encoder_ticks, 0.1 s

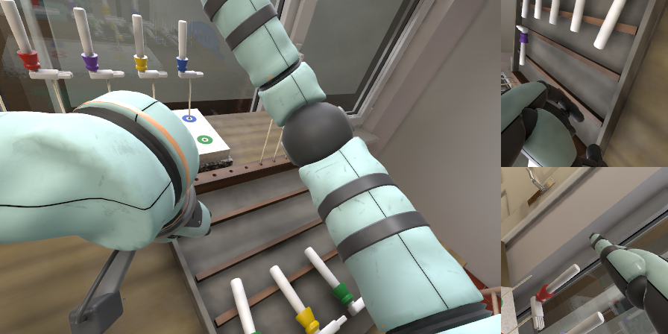R joints 112 42 -31 64 96 -84 20, 741 -66 291, 33 22 -92, 65 65 39, 25, tips 46 87 63, 22 121 81, 3 129 86. L joints 121 29 -68 108 104 -95 30, 467 -107 97, 49 25 -83, 6 95 32, 19, tips 14 -18 90, 14 -61 92, 5 -36 62. Torso joints 72. Base. Head -34 20. Camera 278 -52 384, 58 -53 -62, -52 -83 22
3318,2531,1692,2780,3145,1092,2281,25,46,87,63,22,121,81,3,129,86,3428,2380,1280,3279,3234,964,2385,19,14,-18,90,14,-61,92,5,-36,62,72,0,0,2048,1657,2277

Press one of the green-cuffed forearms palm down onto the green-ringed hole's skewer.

3324,2523,1687,2776,3140,1092,2285,25,47,87,63,22,121,82,3,128,87,3424,2391,1283,3292,3234,965,2387,19,14,-18,90,14,-62,92,5,-36,62,72,1,-36,2049,1658,2277
